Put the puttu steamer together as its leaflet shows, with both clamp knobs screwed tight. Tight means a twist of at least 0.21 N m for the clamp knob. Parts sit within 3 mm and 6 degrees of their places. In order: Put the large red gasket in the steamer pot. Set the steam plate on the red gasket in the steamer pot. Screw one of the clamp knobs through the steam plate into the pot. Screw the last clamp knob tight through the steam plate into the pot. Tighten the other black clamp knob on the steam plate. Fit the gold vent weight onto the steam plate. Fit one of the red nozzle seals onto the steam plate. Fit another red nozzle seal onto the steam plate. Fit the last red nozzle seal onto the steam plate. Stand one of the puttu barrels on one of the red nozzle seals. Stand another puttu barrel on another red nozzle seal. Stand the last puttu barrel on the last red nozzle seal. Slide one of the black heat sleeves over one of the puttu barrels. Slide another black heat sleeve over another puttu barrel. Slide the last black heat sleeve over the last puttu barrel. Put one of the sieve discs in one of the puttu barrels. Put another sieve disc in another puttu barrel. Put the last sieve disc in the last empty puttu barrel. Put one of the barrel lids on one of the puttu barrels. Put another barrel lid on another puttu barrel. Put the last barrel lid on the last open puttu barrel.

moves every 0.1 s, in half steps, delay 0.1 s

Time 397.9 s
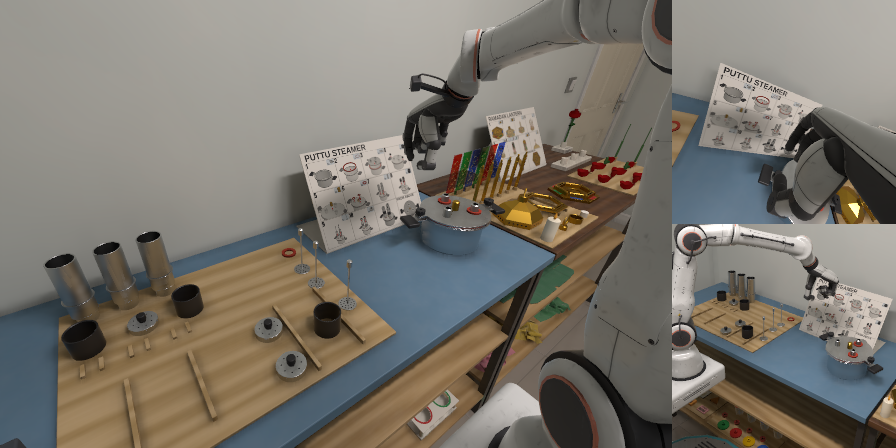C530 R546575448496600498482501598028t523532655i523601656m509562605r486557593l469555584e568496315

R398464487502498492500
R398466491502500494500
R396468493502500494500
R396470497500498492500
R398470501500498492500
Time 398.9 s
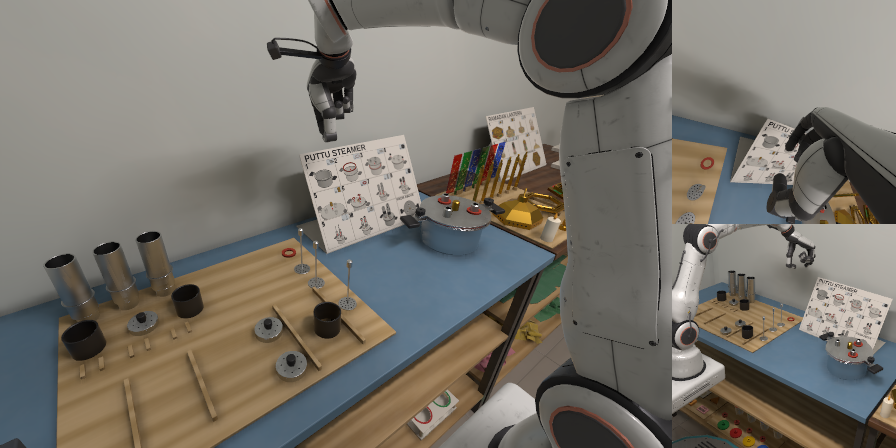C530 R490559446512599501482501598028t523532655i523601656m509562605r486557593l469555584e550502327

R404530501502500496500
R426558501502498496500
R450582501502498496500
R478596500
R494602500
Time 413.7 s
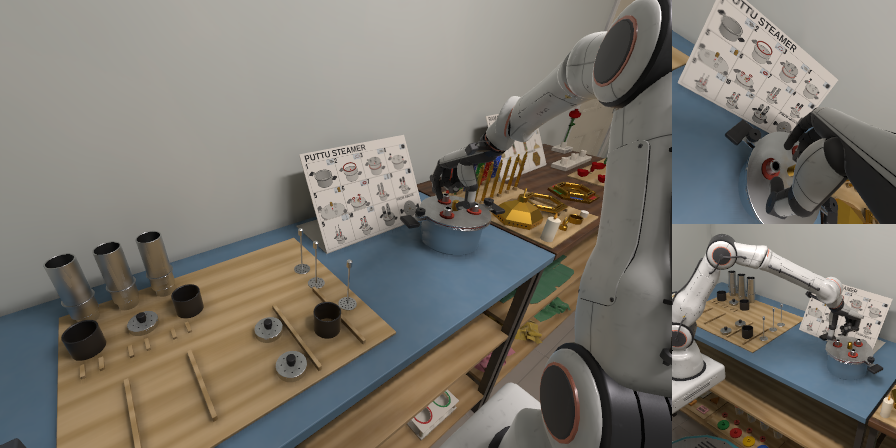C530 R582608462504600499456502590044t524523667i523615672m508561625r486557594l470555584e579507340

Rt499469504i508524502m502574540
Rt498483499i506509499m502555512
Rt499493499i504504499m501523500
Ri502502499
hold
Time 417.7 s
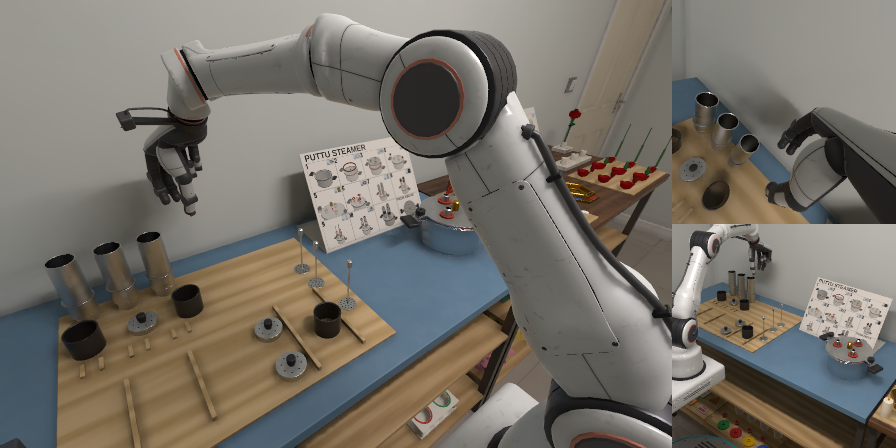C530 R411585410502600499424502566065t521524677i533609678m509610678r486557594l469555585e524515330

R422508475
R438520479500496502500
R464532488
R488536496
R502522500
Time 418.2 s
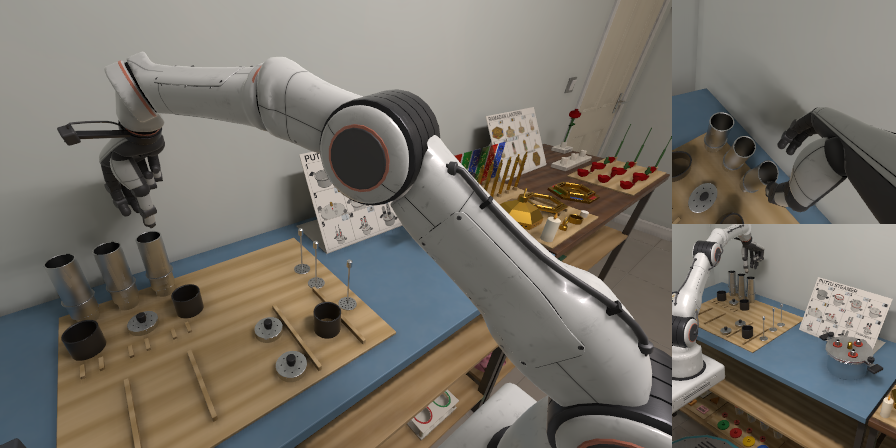C530 R393590404501600499423502563065t521524677i533609678m509610678r486557594l469555585e510529333

hold
hold
hold
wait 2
R504498502
R506498502
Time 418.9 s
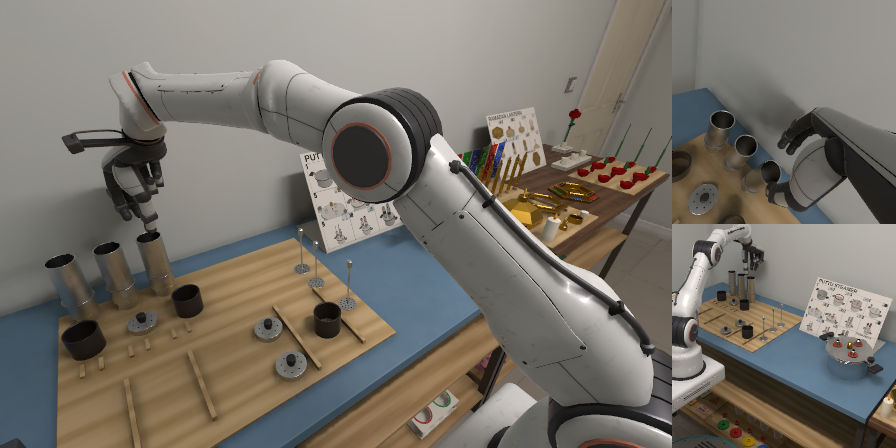C530 R393592404500600499423501563065t521524677i533609678m509610678r486557594l469555585e511528333

R506496502
hold
hold
hold
R506522498502500502500
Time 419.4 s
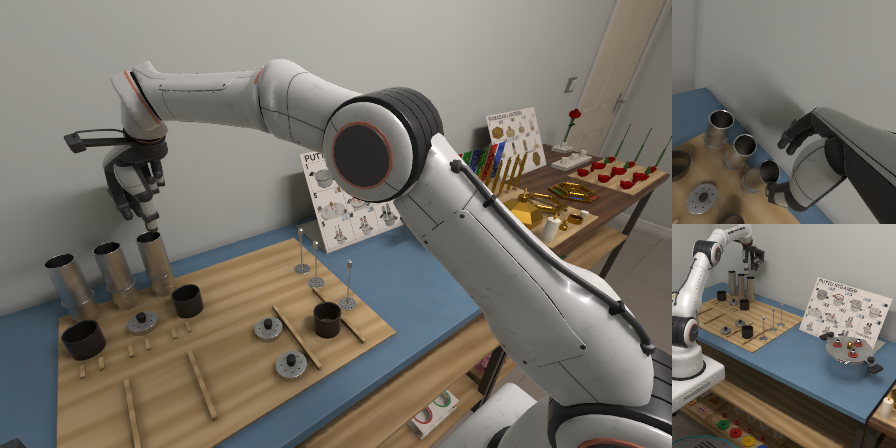C530 R394592405500600499423501563065t521524677i533609678m509610678r486557594l469555585e511528333

R506546496
R506556496
R504550498
R504540500
R502526500
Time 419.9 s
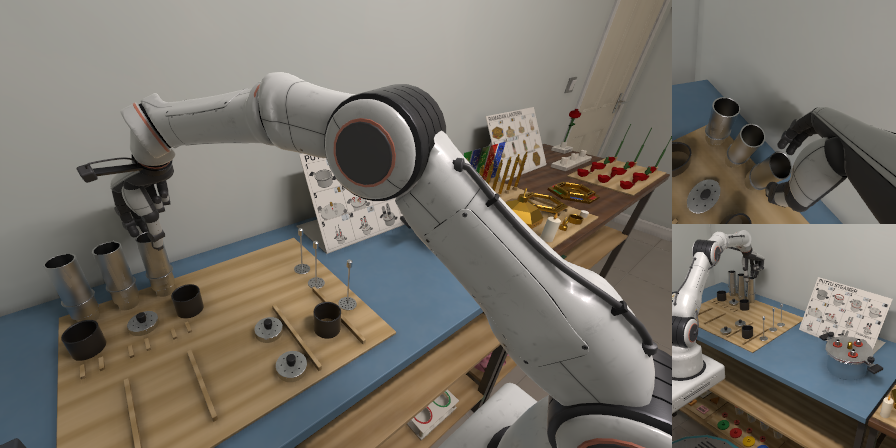C530 R394605404500600500423500563065t521524677i533609678m509610678r486557594l469555585e511527332

R502512500
hold
hold
Rt500503500i500497500m500497500
Rt500505500i500495500m500495500
Rt500505500i500495500m500495500
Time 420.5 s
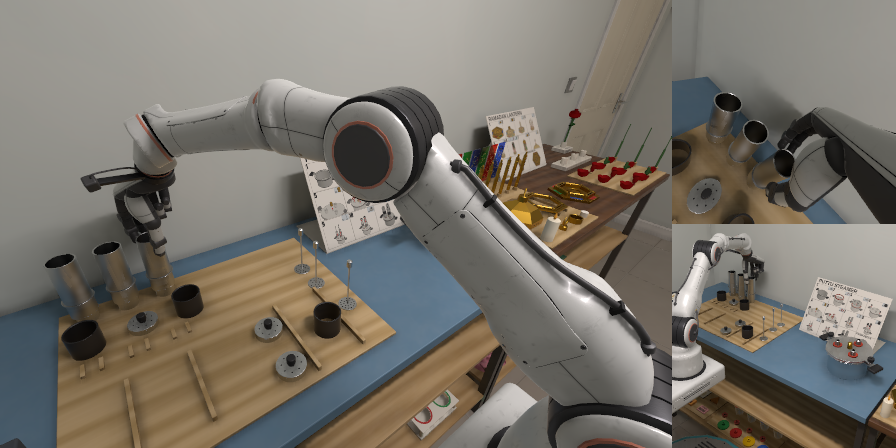C530 R394607404500600500423500563064t521524677i533609678m509609678r486557594l469555585e511528333

Rt500504500i500495500m500495500
Rt500504500i500495500m500495500
Rt500504500i500495500m500495500
Rt500504500i500495500m500495500
Rt500505500i500495500m500495500
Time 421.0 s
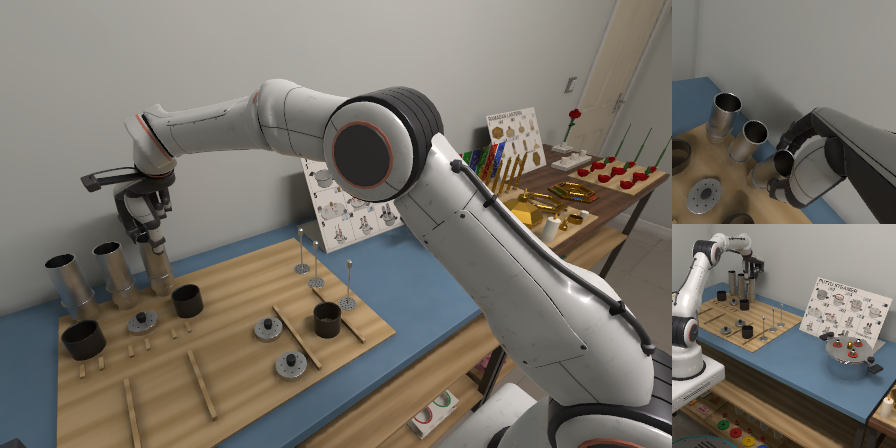C530 R394607404500600500423500563048t522531677i533600678m509601678r486557594l469555585e511528333

Rt500501500i500499500m500499500
Rt500508498i500497499m500497498r500500498l501500499
Rt501515496i499494498m500494497r500500496l501501496
Rt501520495i499491498m500491497r500500496
R504494500r500500496l501501496
R504480500i499491498r500500496l501501496
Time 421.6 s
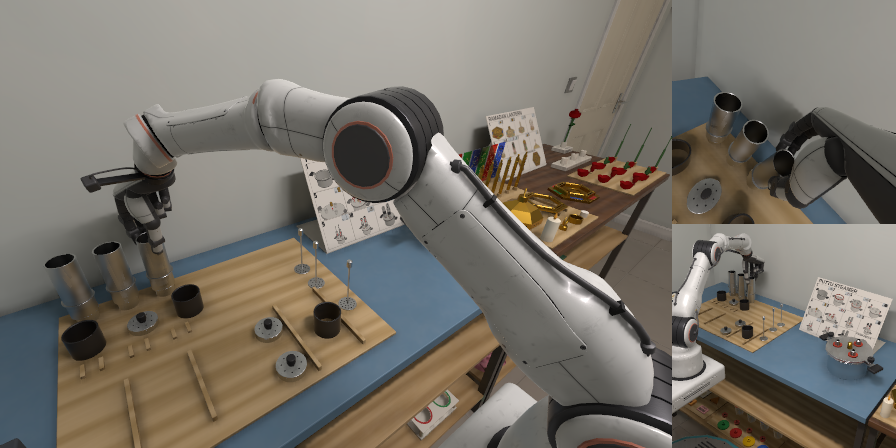C530 R394608404500600500423500563044t522534676i534598678m509599677r486557590l470556581e511528333

R504462500r500500496
R504448498r500501496l500501497
R504450498m500490497r499501496l500501497
R502466498
Rr499501496l500501497
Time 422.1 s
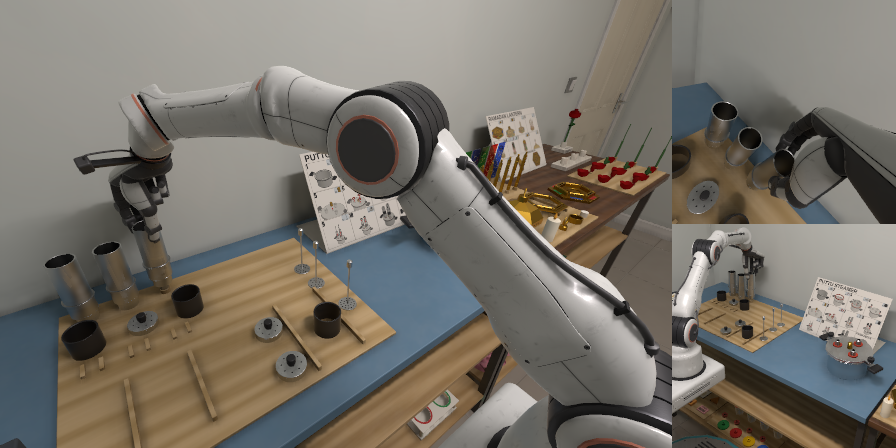C530 R394599404499600500423499563043t521534676i534598678m509599678r486558584l470558576e512526332

R502498500
Rr500502498l500501498
R504492500
R510468502r500502499l500501499
R516440506
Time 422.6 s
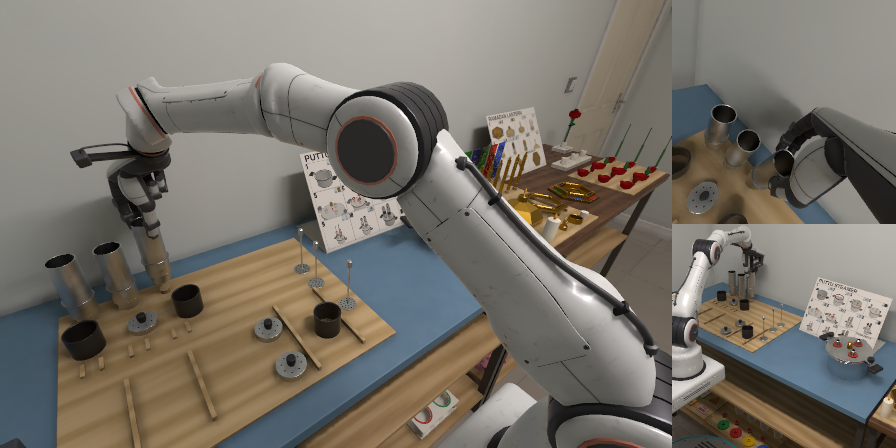C530 R394597404500600500423500563043t521534676i534598678m509599678r486559581l469559573e512527332

R534422514500502500500
R554420521
R572432527500502500500
R582444533500502500500
R590456537498504500500
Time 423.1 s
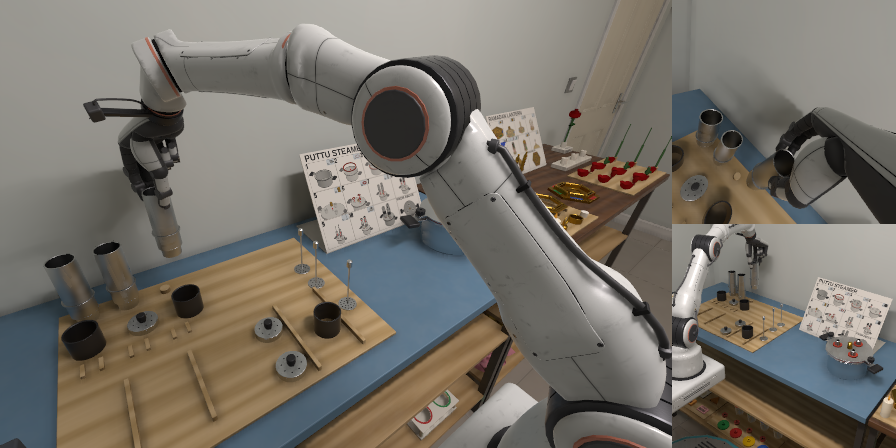C530 R405579409499600501424499565043t521534676i534598678m509599678r486560580l469560572e519519331

R594464539
R594474539500504498500
R596478539500504498500
R598484539t502518496r500501499
R601486541500504498500
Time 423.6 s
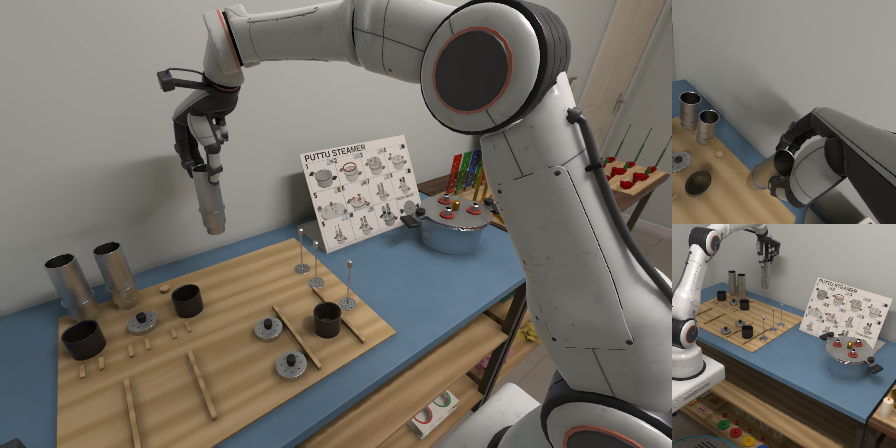C530 R430571420499600500426499567043t521534676i534598678m509599678r486560580l469560572e534509330

R598490539
R598490539498504498500
R599492541498504498500
R598492539500504498500
R598492539500506498500
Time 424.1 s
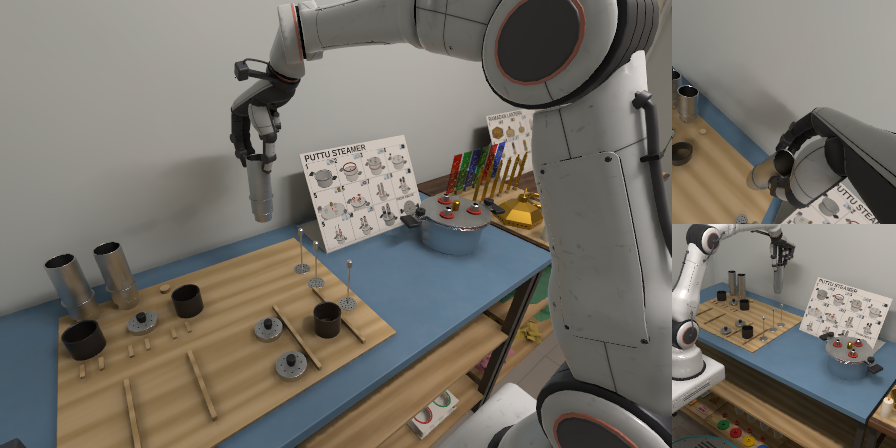C530 R456569431499600500428499569043t522534676i534598678m509599678r486561579l469560572e546504328

R598490539
R598492539498504498500
R596492539500506498500
R596492539500506498500
R596492539500504498500
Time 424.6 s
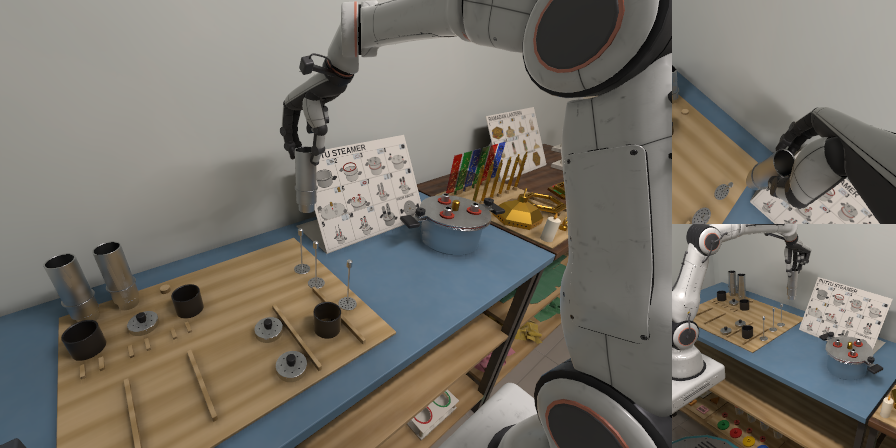C530 R483567442499600500431500573043t522534676i534598678m509599678r486561579l469560572e555502328

R599492541500504498500
R598492539500504498500
R596492539500504498500
R596492537500506498500
R596492539
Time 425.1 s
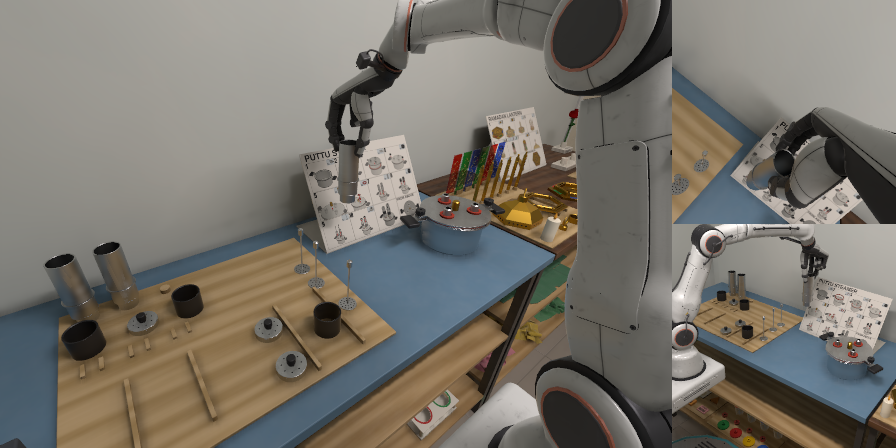C530 R510565453500600500434500575043t522534676i534598678m509599678r486561579l469560572e561502331

R596492539500504500500
R598492539500504500500
R596492537500504498500
R596492539500504498500
R596492539500504498500
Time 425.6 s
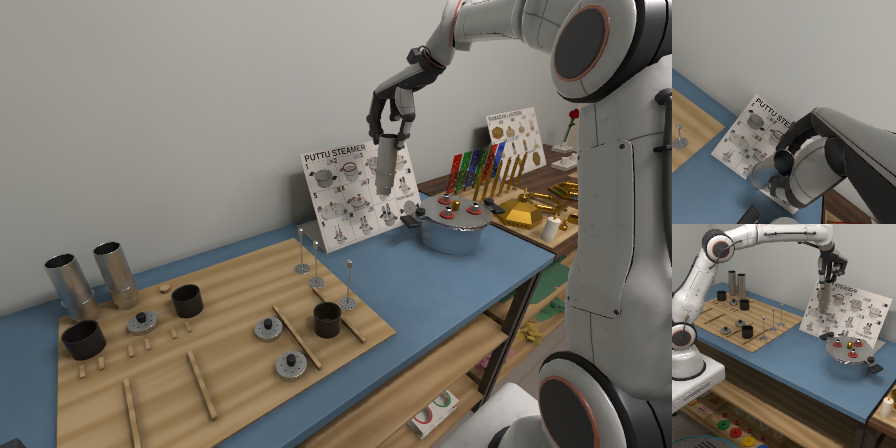C530 R536564464500600499437500578043t522534676i534598678m509599678r486561579l469560572e567506339

R598492539500504500500
R596490537500504500500
R596492537500504498500
R594494537500504498500
R594498537
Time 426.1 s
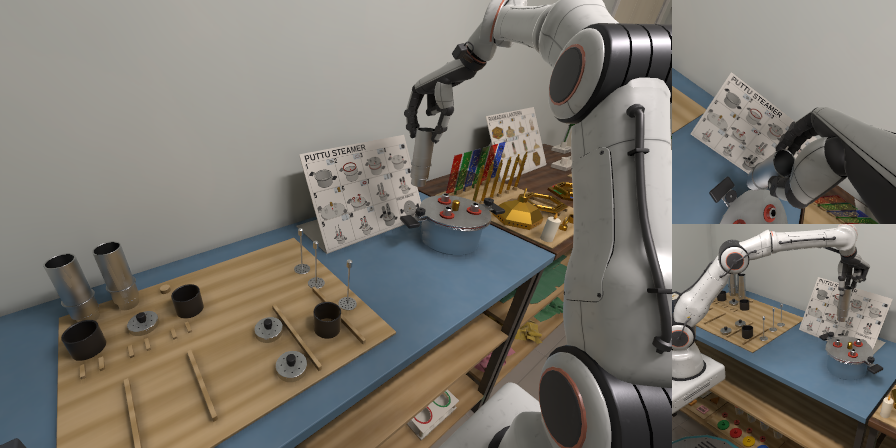C530 R563562476500600499440501580043t522534676i534598678m509599678r486561579l469560572e576514351

R590502535
R578516529502502500500
R558528521500504500500
R532536512
R510538502
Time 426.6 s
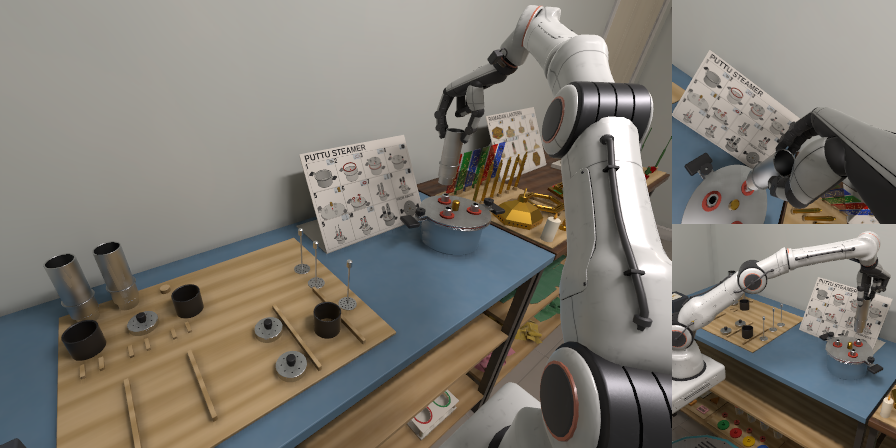C530 R585566485499600499441501581043t522534676i534598678m509599678r486561579l469560572e586530365

R500522496502500498500t503518497i499490498
R498502496
hold
hold
hold
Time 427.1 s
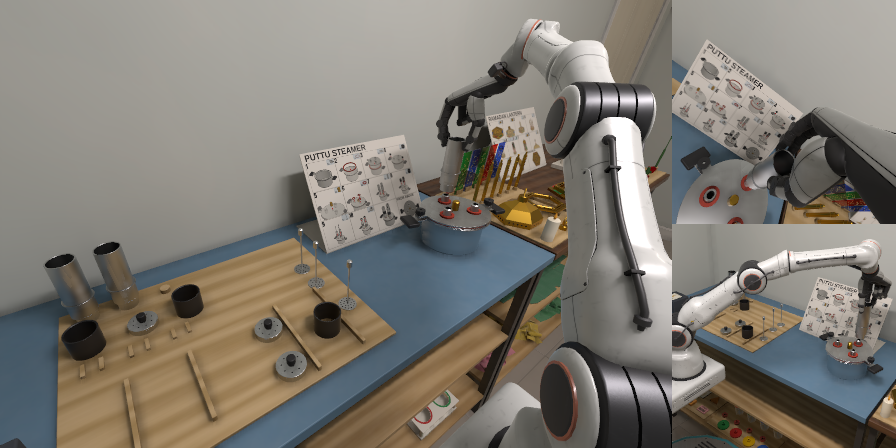C530 R587571486500600499442501581043t523533677i534598678m509598678r486561579l469560572e586529364

hold
R498496496
R496496494
Rt500518496m500492498
R498496494
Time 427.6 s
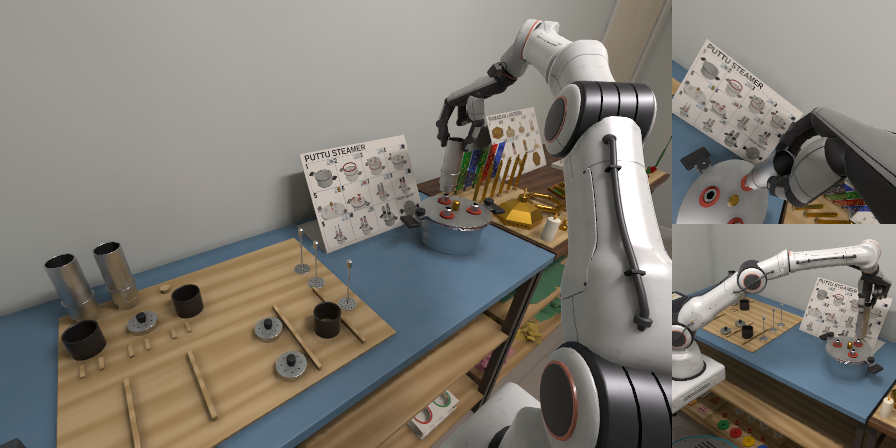C530 R586572486500600499442501581043t523533677i534598678m509598678r486561579l469560572e586528364

hold
hold
R500504494
R500512492502500498500
R500512494
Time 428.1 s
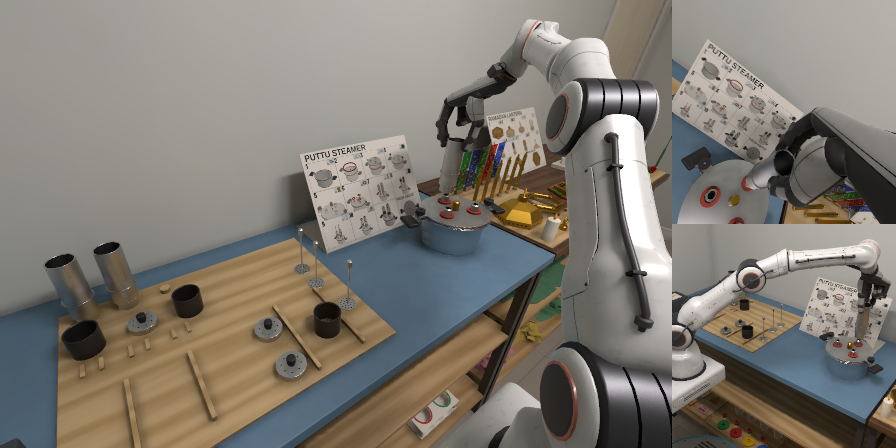C530 R586572485500600499442501581043t522533677i534598678m509599678r486561579l469560572e586527363

R498508496
R500506498
R500506496
R500512496
R498516496
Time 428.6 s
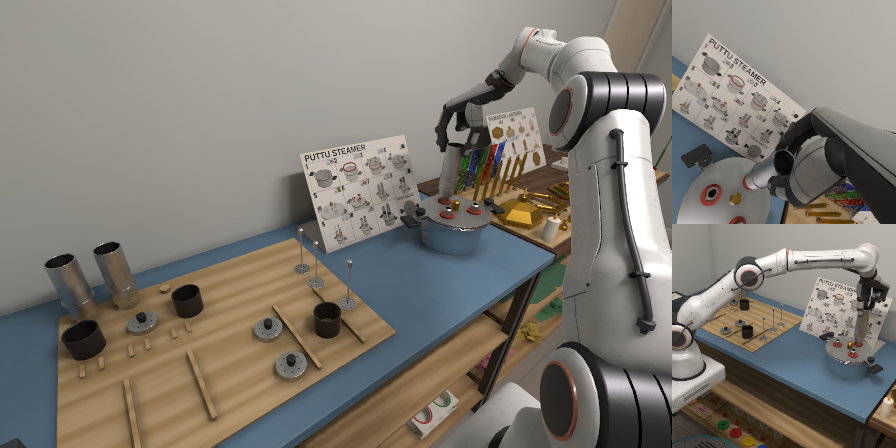C530 R586576485501600500442501581043t522533677i534598678m509599678r486561579l469560572e585525361

R498518496
R500514496
R500506496
hold
hold
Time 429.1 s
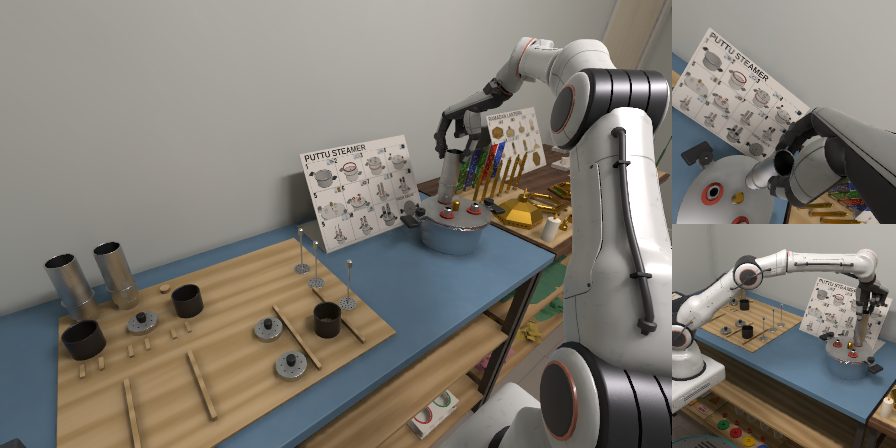C530 R586580485501600500442501581043t522533677i534598678m509599678r486561579l469560572e585524361

hold
R500498498t501509498i499495499m500495498
Rt501500500i500499500m500499500
Rt500499500i500501500m500501500
Rt500499500i500502500m500502500
Rt500499500i500503500m500503500
Rt500498500i500503500m500503500
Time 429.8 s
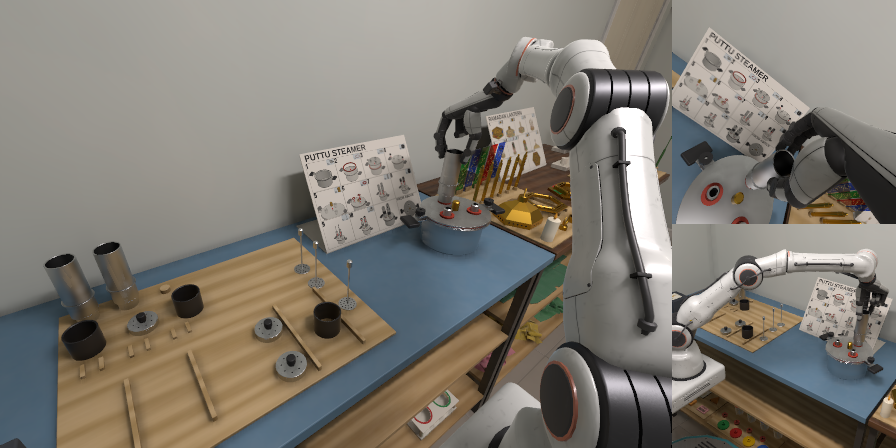C530 R586580485501600500442501581047t522531677i534599678m509600678r486561579l469560572e585525361

Rt499493500i500507500m500507500r500498505l501497503
Rt499495500l500498504
Rr500497510l501497508
Rl501499505
R498482496r500500505
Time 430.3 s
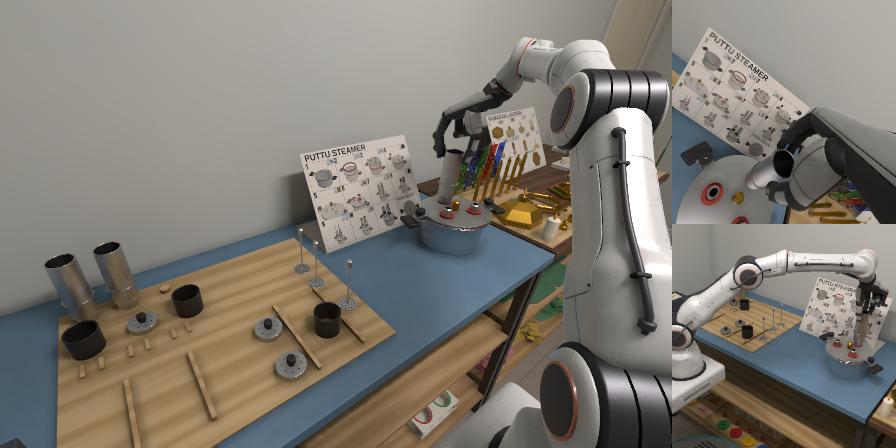C530 R586580485501600500442501581060t522525677i534607678m509607678r486559585l469557577e585525361

R498454496i499500500r500500503l500500502
R486434490t500499500i499502500m500502500r500500503l500500502
R462434480l500500502
R436450469498498500500i500502500r500499502l501500502
R418474461l501500502
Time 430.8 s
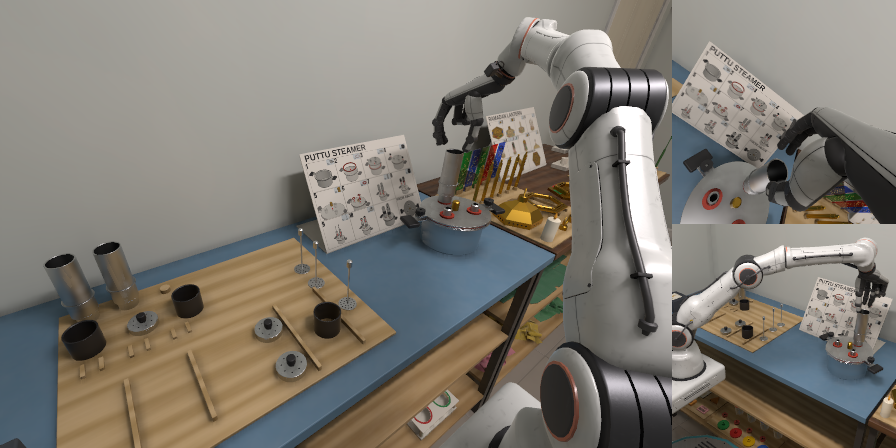C530 R582569484501600500442500581063t521525677i533608678m509609678r486558592l469556582e584523360

R409492457498496502500
R405500455l500499501
R405504455500498502500l500499501
R405504455500496502500
R407504455498496502500
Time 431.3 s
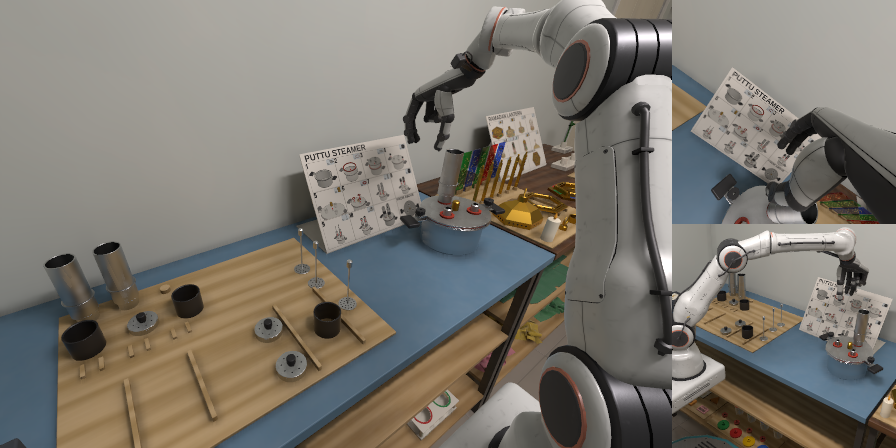C530 R558567473500600499440501580064t521524677i533609678m509609678r486557594l470556584e574511347

R407506457498496502500
R405506455498496504500
R407506455
R409504455498496504500
R407504457
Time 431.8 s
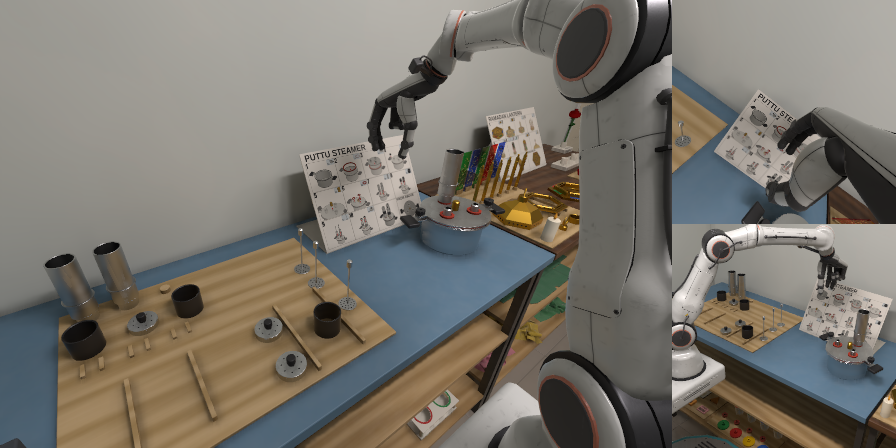C530 R532569461498600497437501578064t521524677i533609678m509609678r486557594l470555584e567505337

R407506457498496502500
R407506455498496504500
R407506457498496504500
R407504457500496504500
R409504457498494504500
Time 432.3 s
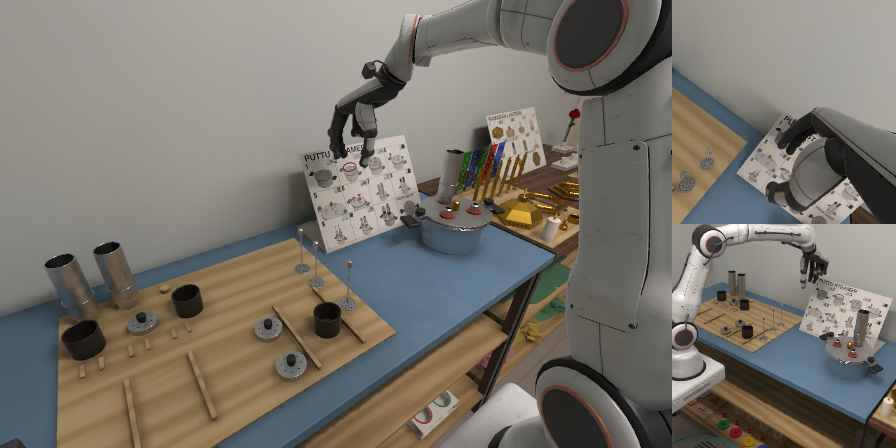C530 R506571450496600495435501576064t521524677i533609678m509609678r486557594l470555584e561502331

R409506457
R407508457498496504500
R409506457498496504500
R409504457498496504500
R409504457498496504500
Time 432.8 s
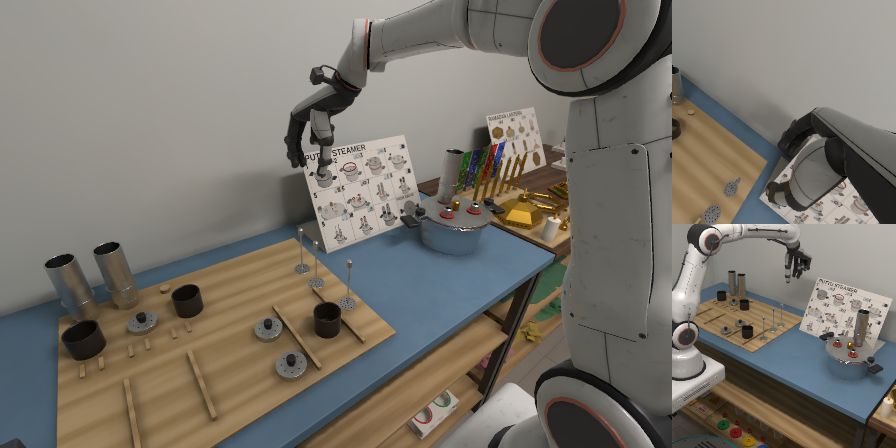C530 R480573438495600493432501573064t521524677i533609678m509609678r486557594l470555584e555502328

R407506457498496504500
R407506457500496504500
R409506459500496504500
R409506457498496504500
R411506459498496504500
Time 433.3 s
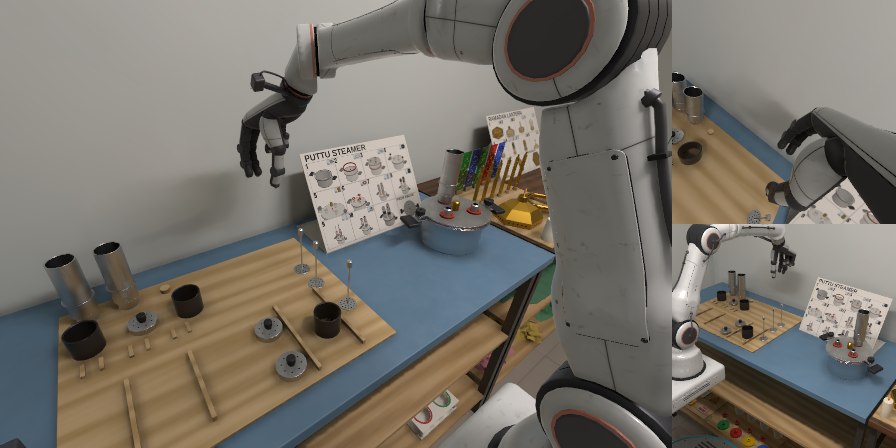C530 R454576427493599492429501570064t521524677i533609678m509609678r486557594l470555584e547504328

R409506459498496504500
R407504457498496504500
R409506457498496504500
R411506459500496504500
R411506459500496504500
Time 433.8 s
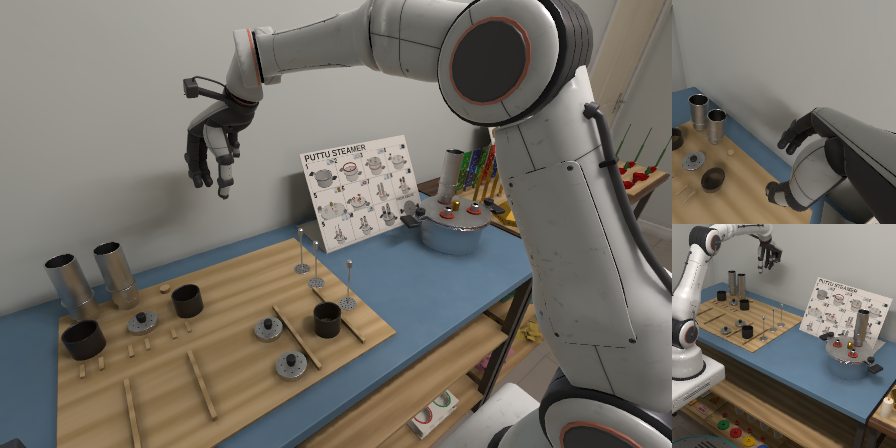C530 R428578415492599489426501568064t521524677i533609678m509609678r486557594l470555584e535509330

R409504457498496504500
R407506457
R409506459500498504500
R411506459500496504500
R412508461498496504500
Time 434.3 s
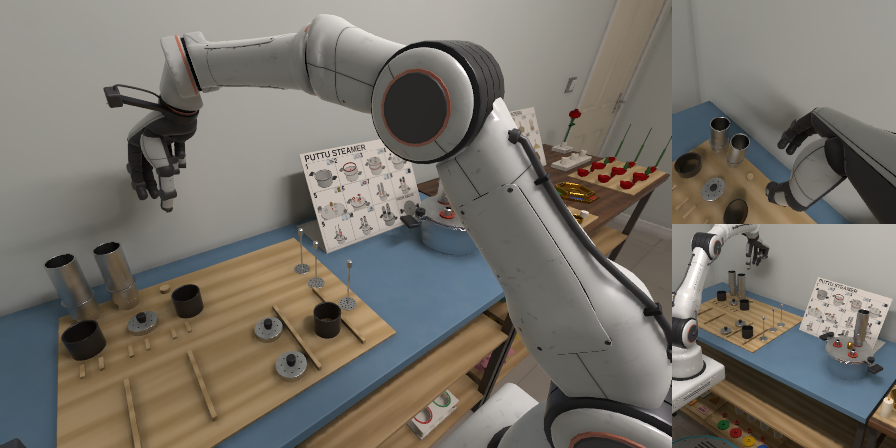C530 R403580404491599488424501565064t521524677i533609678m509609678r486557594l470555584e521519332

R414512463
R424520467
R438530471500498504500
R460538480
R482540492
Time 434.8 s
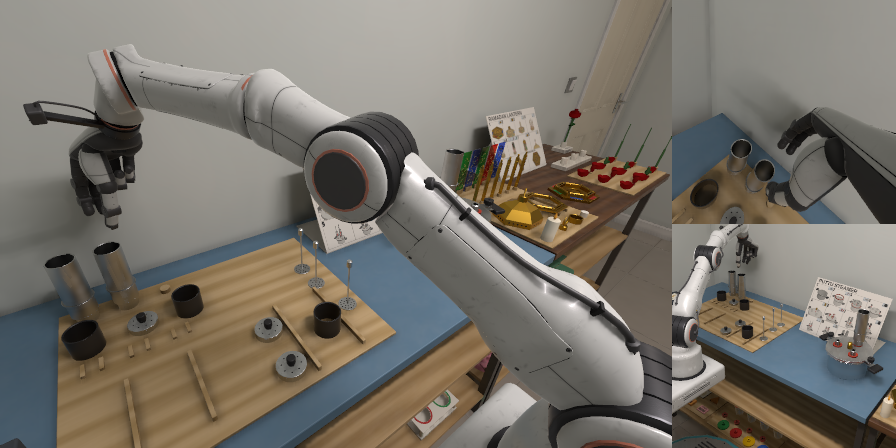C530 R380586394490599486423501564064t521524677i533609678m509609678r486557594l470555584e505536334

R496528498
hold
hold
R504496500
hold
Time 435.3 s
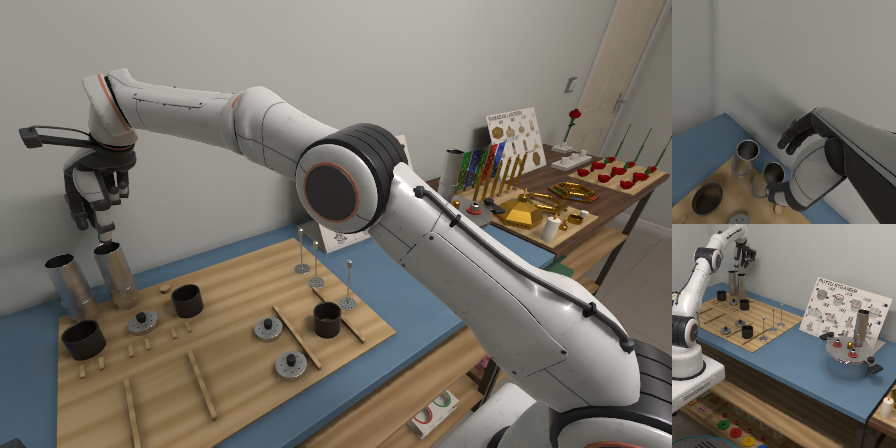C530 R377592393489598486423500563064t521524677i533609678m509609678r486557594l470555584e503538333

hold
hold
R506498502
R508498504
hold
hold
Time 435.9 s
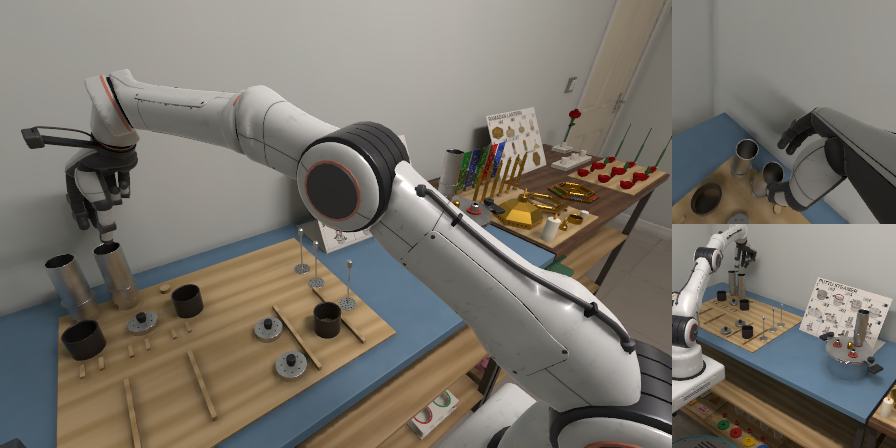C530 R378592393489599486423500563064t521524677i533609678m509609678r486557594l470555584e504537333

R502500498
R504522498
R506544496498500502500
R504552498
R504550500
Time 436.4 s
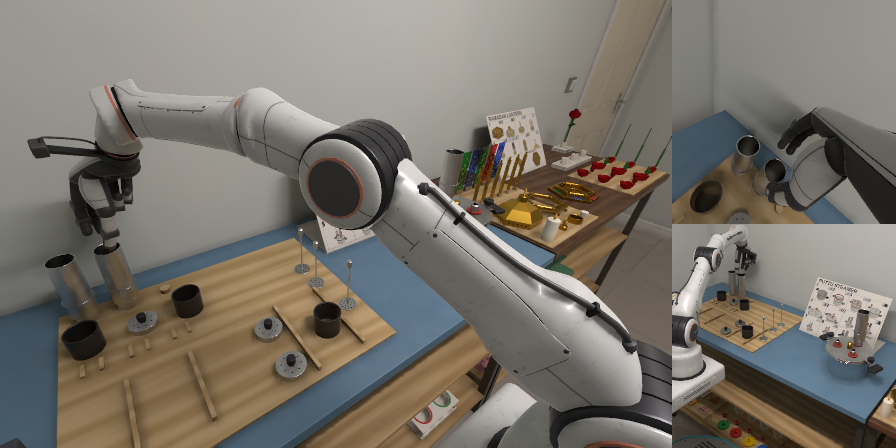C530 R378597393489598486423500563064t521524677i533609678m509609678r486557594l470555584e504536333

R504540500
R504526500
R504512500
hold
hold
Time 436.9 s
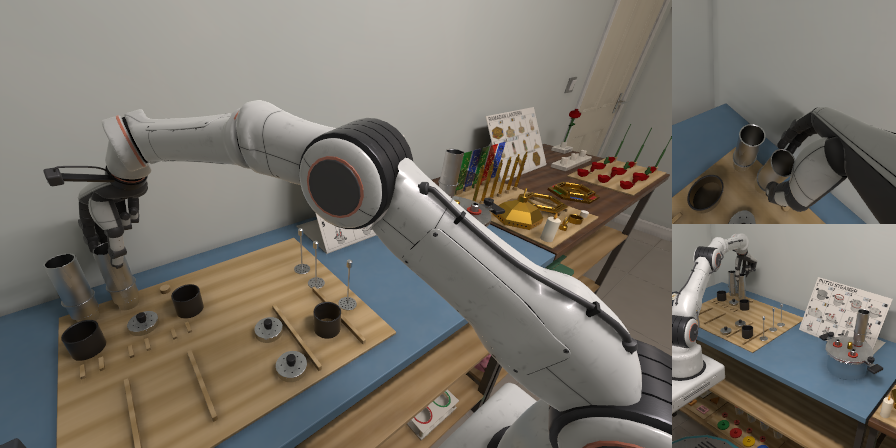C530 R378607393489598485423500563064t521524677i533609678m509609678r486557594l470555584e504536334

Rt500503500i500497500m500497500
Rt500505500i500495500m500495500
Rt500505500i500495500m500495500
Rt500505500i500495500m500495500
Rt500505500i500495500m500495500
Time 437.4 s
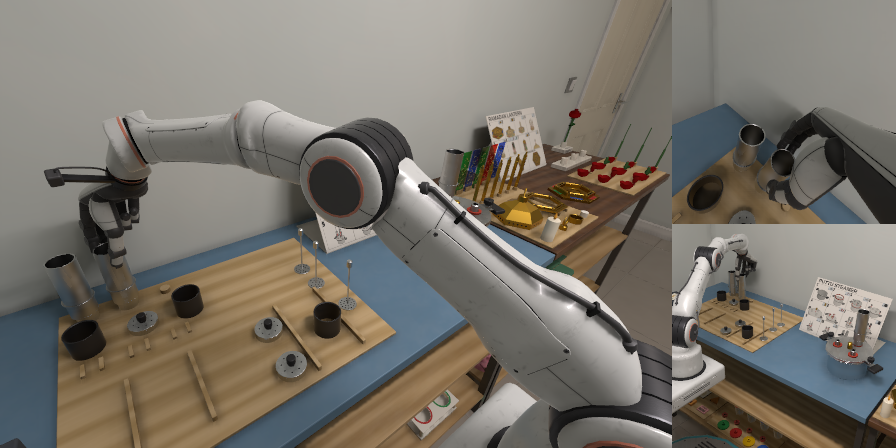C530 R378607393488598486423500563055t522528677i533605678m509605678r486557594l470555584e504536333

Ri500495500m500495500
Rt500505500i500495500m500495500
Rt500500499i500495500m500499500
Rt500507499i500498500m500497499r500501499l501500499
Rt501515497i499495499m500494498r500500496l501501496
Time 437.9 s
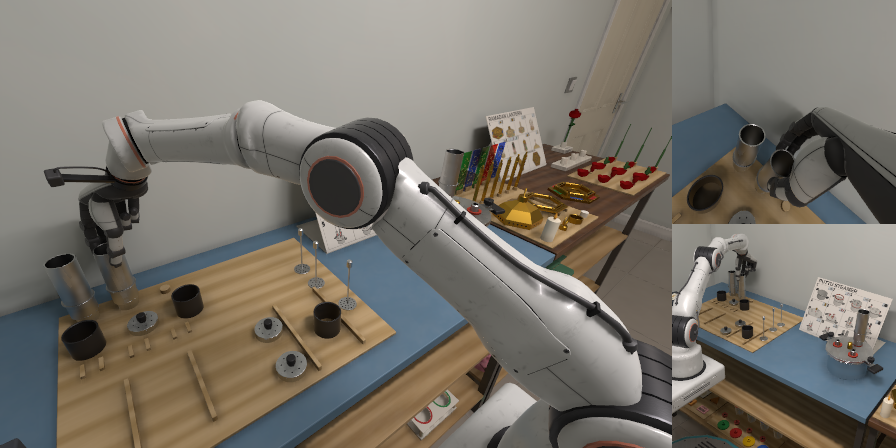C530 R378607393488598486423500563046t522532677i534599678m509600678r486557594l470555584e504536333

R502494498t502521496i499493498m499491497
R502480498i499492498r500500496l501501496
R504464500t501520496i499490498m500489497r500500496l501501497
R504450500r499500496l501501497
R504448500m500490497r499501496l500501497
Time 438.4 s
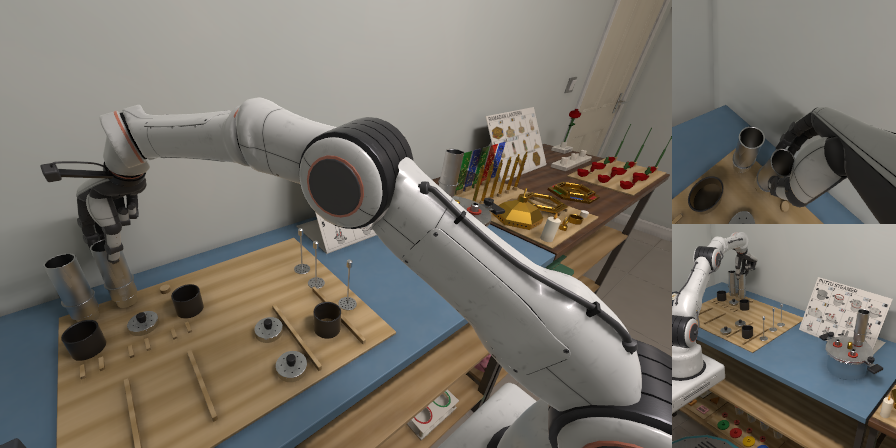C530 R378604393488598486423500563044t522534677i534599678m509599678r486557588l470557579e505536333

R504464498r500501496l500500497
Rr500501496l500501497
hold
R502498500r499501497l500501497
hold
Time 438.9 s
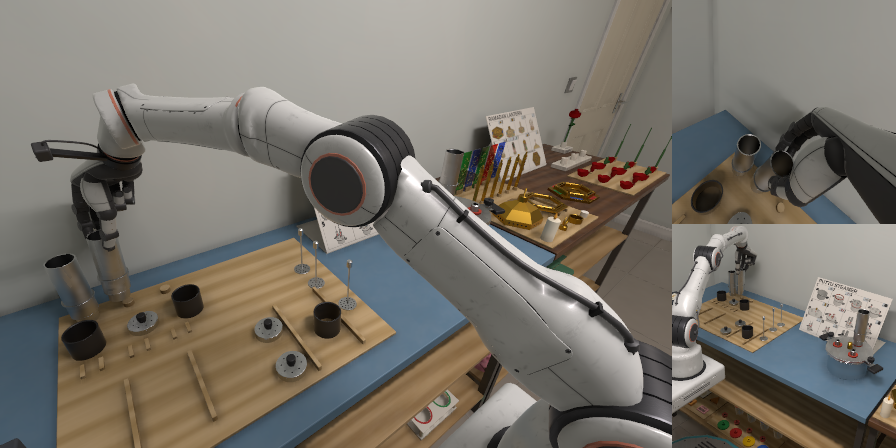C530 R378597393489598486423500563043t521534677i534599678m509599678r486558582l470558575e505535333

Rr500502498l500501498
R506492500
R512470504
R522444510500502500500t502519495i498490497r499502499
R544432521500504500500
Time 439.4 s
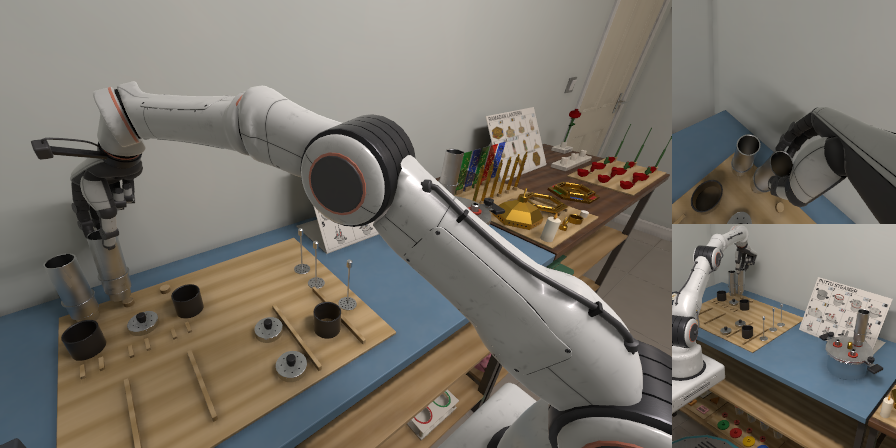C530 R379595393489598486423500563043t521534677i534599678m509599678r486560580l469559572e505535333

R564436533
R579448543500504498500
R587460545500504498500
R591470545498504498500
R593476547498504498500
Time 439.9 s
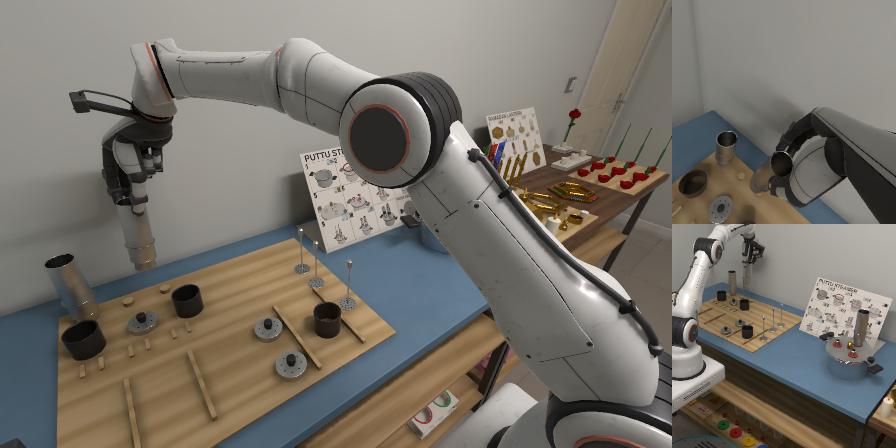C530 R396581403488598486425500566043t522534676i534598678m509599678r486561579l469560572e517523333

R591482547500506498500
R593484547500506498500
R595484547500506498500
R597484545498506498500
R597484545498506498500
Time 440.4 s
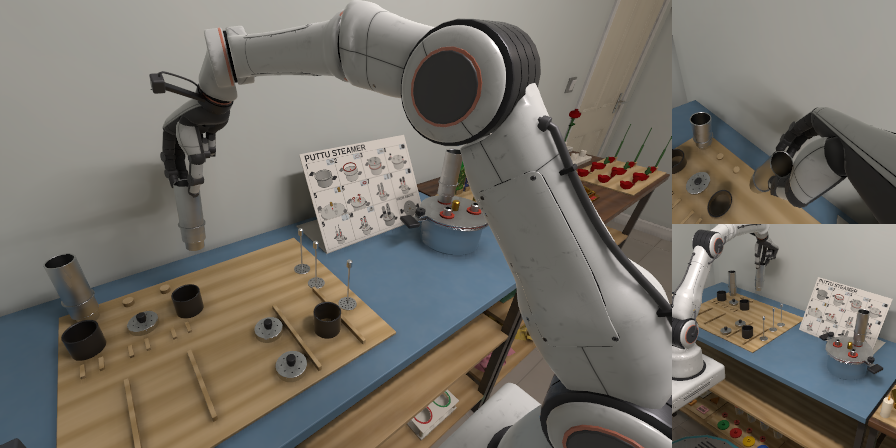C530 R420576416488598487429500570043t522534676i534598678m509599678r486561579l469560572e531513333

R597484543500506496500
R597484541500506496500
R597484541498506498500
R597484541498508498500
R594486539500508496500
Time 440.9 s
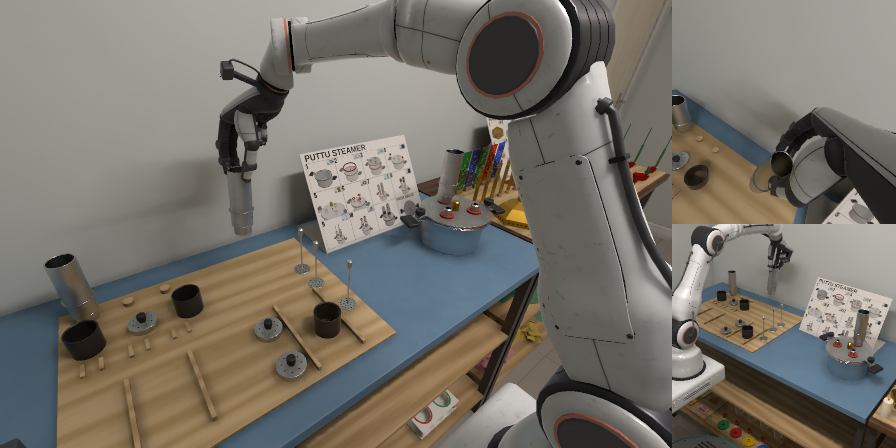C530 R446572428488598486433502574043t522534676i534598678m509599678r486561579l469560572e543507332

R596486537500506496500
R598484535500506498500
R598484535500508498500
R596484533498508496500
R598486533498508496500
